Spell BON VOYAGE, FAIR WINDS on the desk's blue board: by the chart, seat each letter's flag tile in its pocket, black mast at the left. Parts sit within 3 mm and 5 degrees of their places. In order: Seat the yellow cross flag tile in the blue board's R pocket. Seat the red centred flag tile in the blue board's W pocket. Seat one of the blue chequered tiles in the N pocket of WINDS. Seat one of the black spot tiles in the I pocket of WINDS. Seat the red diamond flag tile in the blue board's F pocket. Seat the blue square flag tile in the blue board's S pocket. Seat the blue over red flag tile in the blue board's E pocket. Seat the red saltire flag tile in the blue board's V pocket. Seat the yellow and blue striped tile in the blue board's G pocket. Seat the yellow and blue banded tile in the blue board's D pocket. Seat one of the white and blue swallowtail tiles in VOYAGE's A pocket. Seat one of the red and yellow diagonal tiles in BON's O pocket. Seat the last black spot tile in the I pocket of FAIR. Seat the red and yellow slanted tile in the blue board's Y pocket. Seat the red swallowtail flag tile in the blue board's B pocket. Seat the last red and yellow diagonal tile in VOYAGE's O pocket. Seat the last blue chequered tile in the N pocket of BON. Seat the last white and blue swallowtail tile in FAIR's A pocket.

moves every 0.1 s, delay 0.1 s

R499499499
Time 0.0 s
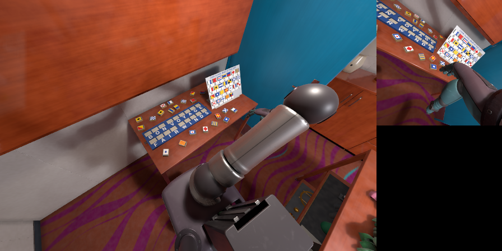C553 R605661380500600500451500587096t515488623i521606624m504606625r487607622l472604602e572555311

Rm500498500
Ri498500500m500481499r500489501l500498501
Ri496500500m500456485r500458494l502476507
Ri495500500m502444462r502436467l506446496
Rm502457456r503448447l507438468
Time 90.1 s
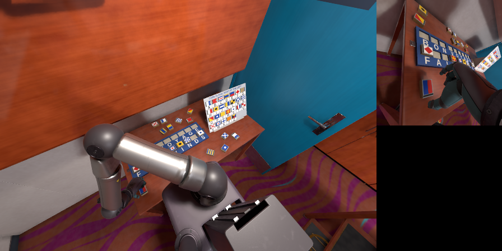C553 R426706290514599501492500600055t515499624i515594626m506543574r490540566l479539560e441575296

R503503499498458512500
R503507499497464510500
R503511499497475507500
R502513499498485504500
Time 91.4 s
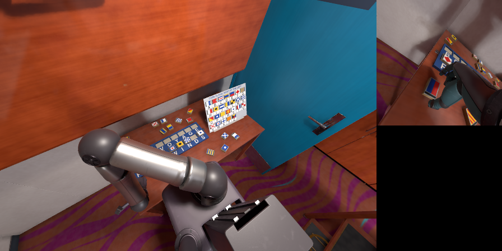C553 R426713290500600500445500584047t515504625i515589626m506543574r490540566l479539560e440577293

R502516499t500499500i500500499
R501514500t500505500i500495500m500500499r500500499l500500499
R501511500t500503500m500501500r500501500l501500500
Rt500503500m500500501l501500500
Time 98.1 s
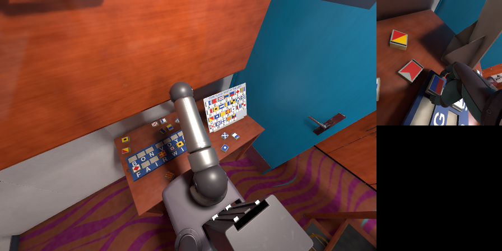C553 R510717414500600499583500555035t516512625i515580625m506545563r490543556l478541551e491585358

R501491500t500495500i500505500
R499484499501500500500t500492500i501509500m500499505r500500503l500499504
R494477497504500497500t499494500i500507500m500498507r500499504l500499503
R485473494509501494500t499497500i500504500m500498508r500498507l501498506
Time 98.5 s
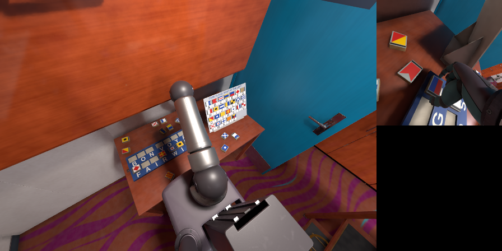C553 R510714414500600500583500555042t516508625i515585625m506544564r490543556l478541551e491583357

R471475489518501488500m500500506r500499504l500500503
R457481485526501484500m500501504r500500504l500500503
R446488481535499482500r500500502l500500502
R440493480540495484500r500500502e404552440
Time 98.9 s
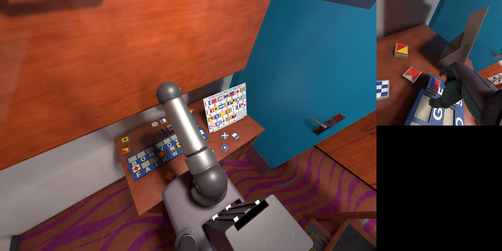C553 R501706411514597520583478552047t515505625i515589625m506543573r490541563l478540557e467584345

R439496480544489489500m500500501r500500502
R439497481544483496500r500500502l501500501
R440499484542477506500r500499501
R442500489536472515500r500499501
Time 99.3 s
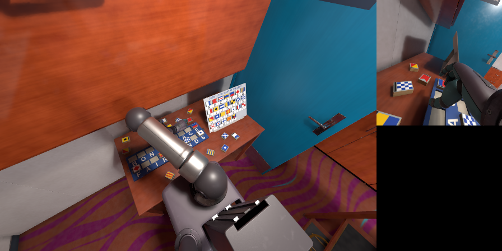C553 R484704407520578559574448543047t515505625i515589625m506544574r490541565l478540558e447599329

R444501496523468524500l500499501
R446500504508467529500
R453499510489473529500
R463499513473480524500
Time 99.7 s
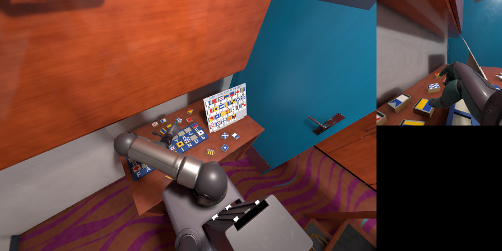C553 R461703407475556579569453555047t515505625i515589625m506544574r490540566l479539560e436613312

R475499512461487516500
R484500510456492510500
R491500506454495505500
R492500503455497502500
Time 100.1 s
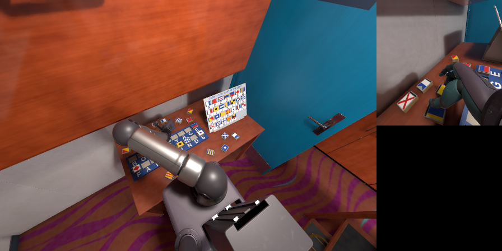C553 R450705409453575546565494576047t515505625i515589625m506544574r490540566l479539560e446590325

R484501496465502497500
R472502491477507492500
R461502488494512488500e436560417
R457500490509515486500e435590396
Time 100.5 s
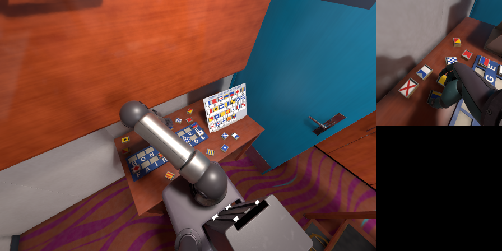C553 R445707406457589517568519570047t515505625i515589625m506544574r490540566l479539560e442590318

R463496494516512488500e454590406
R474495497515508492500e476568435
R486496499509504496500
hold
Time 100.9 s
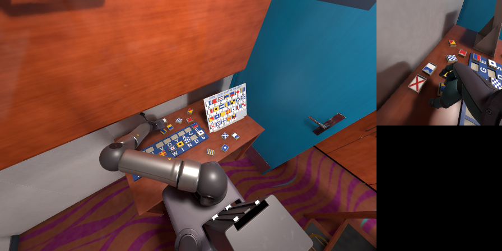C553 R435707405471590532578502563047t515505625i515589625m506544574r490540566l479539560e432611296

hold
R500499500501500500500
hold
hold
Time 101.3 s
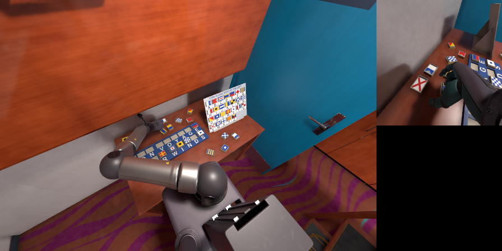C553 R434706405473589536579499561047t515505625i515589625m506544574r490540566l479539560e431615293

R502500498500501500500
R502502498499502500500
R498506502498505500500
R492509509497507500500
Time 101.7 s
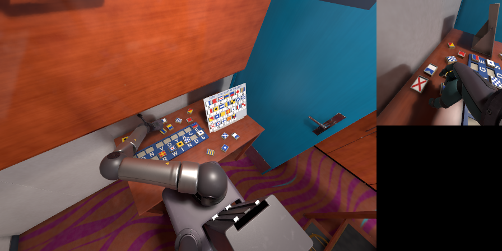C553 R434707405474590536580499560047t515505625i515589625m506544574r490540566l479539560e431616293

R487510520497506499500
R483510528
R484508532498502499500
R486506531
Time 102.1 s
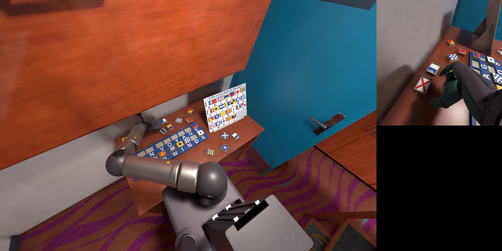C553 R430710410477591535583500555047t515505625i515589625m506544574r490540566l479539560e432621298

R491503523
R495502514499500500500
R498500506
hold
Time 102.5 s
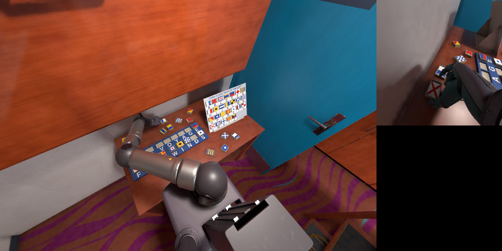C553 R426712419478591534584500554047t515505625i515589625m506544574r490540566l479539560e435626307

R501499501
hold
hold
hold
R502506500t500510500i500489500
